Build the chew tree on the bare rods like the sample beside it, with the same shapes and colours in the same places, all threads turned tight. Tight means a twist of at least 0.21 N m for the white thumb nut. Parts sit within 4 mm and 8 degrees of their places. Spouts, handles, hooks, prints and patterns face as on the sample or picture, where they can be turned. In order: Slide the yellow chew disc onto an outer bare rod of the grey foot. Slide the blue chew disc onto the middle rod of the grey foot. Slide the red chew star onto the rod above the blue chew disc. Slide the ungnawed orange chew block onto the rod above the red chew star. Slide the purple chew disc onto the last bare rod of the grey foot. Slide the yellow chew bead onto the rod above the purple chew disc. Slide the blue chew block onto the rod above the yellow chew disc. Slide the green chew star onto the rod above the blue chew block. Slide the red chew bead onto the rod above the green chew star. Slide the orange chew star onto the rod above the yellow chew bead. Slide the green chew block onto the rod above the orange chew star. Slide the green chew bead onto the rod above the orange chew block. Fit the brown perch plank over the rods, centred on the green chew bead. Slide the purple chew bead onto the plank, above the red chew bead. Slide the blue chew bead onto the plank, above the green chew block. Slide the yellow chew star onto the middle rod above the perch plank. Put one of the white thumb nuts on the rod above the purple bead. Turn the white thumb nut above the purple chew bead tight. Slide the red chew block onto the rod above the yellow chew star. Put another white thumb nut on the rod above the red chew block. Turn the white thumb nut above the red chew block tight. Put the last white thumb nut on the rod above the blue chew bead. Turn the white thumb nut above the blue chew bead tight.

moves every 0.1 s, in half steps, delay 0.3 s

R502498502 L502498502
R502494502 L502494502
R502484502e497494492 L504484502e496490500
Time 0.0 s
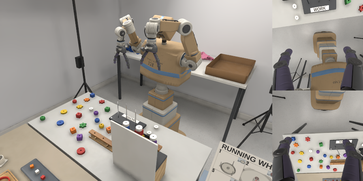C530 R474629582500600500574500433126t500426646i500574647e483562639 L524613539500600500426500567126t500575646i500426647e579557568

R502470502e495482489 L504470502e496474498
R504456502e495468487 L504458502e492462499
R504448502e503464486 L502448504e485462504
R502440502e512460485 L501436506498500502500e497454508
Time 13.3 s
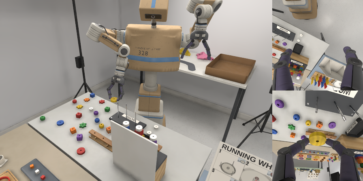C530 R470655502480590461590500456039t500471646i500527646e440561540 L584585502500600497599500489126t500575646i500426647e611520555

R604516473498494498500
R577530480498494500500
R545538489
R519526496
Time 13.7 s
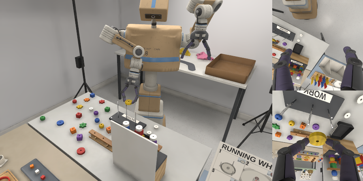C530 R494656496483590460592501462039t500471646i500527646e460563535 L584585502500600497599500489126t500575646i500426647e611520555

R502508500
hold
hold
hold
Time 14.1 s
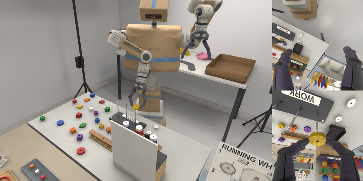C530 R503662493483590459593501464039t500471646i500527646e472570534 L584585502500600497599500489126t500575646i500426647e611520555

hold
R496498504
R494498503
R494498503
hold
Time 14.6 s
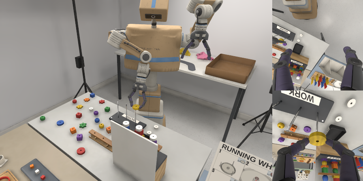C530 R502662493484590459593501464039t500471646i500527646e471570534 L585585502499600497599500489126t500575646i500426647e612520555

hold
R498512502
R498530502
R500552502e508534497
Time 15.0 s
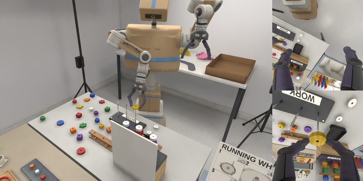C530 R502662493484590459593500464039t500471646i500527646e471570534 L584585502499600497599500489126t500575646i500426647e612520555

R500568504
R500588502e505576494
R500600502e498596498
R498604504e497604506 Le494500495
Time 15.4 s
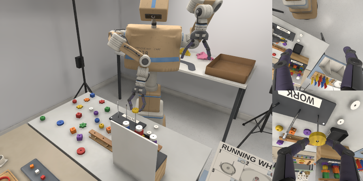C530 R502670493484590459593501464039t500471646i500527646e472574534 L584585502499600497599500489126t500575646i500426647e611520555

R498596504e497598512
R496566504
R498540504
R500514502
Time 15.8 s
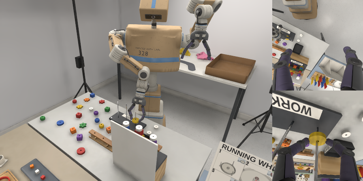C530 R502691493483590460593501464039t500471646i500527646e473592533 L584585502500600497599500489126t500575646i500426647e611521555

hold
hold
hold
Rt500507498i500489497
